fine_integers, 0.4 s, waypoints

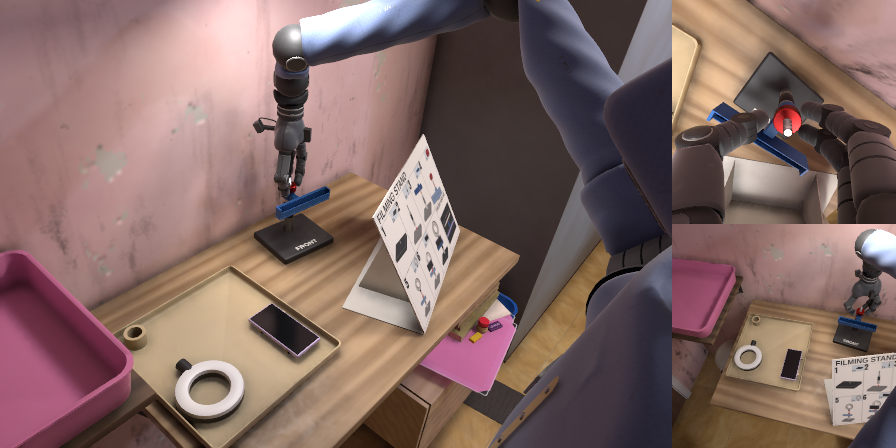R 874 -358 169, 0 0 -100, 45 -89 0, 36, tips 0 -30 177, 15 28 178, -15 28 178. Base. Camera 120 462 851, 48 -66 -58, -77 -63 8
87370,-35838,16875,30543,7322,-55,3565,0,-2969,17662,1517,2846,17785,-1517,2845,17812,0,0,0

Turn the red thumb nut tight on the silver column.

87381,-35896,16823,30565,7298,-61,2120,0,-2009,17659,1517,2104,17782,-1517,2452,17820,2,5,-2
